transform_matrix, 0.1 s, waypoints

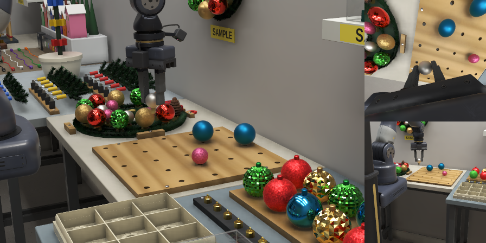R 434 -65 109, 0 -1 -100, 49 -87 1, 34. Base. Camera -32 -1342 423, 37 89 -26, 92 -40 -4
matrix: 0.872 0.490 0.000 0.434 0.490 -0.872 -0.006 -0.065 -0.003 0.005 -1.000 0.109; gripper: 0.034
base: 0.000 0.000 0.000

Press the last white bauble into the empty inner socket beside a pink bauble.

matrix: 0.878 0.478 0.004 0.452 0.478 -0.878 -0.001 0.035 0.003 0.003 -1.000 0.109; gripper: 0.031
base: 0.001 0.000 -0.001
